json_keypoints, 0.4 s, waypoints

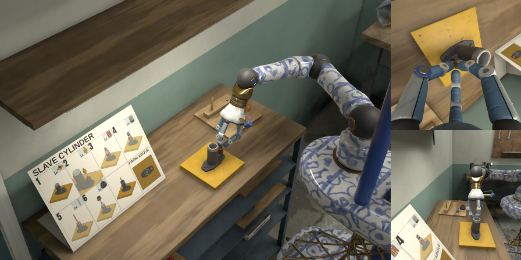R 441 278 90, -4 49 -87, 72 62 32, 9, tips 0 -12 146, 11 6 147, -11 6 147. Camera -471 1300 1381, 53 -52 -67, -70 -72 0
{"arm": {"points": [445.3, 219.1, 194.5, 430.7, 269.6, 85.7, 451.3, 287.2, 94.9], "thumb": [0.0, -12.5, 146.4], "index": [10.6, 6.1, 146.5], "middle": [-10.6, 5.9, 146.6]}}

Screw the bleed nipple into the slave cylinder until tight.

{"arm": {"points": [444.8, 223.7, 185.8, 433.4, 275.8, 77.8, 446.6, 289.9, 85.2], "thumb": [0.0, -7.5, 146.4], "index": [6.6, 4.1, 146.5], "middle": [-6.6, 3.8, 146.6]}}
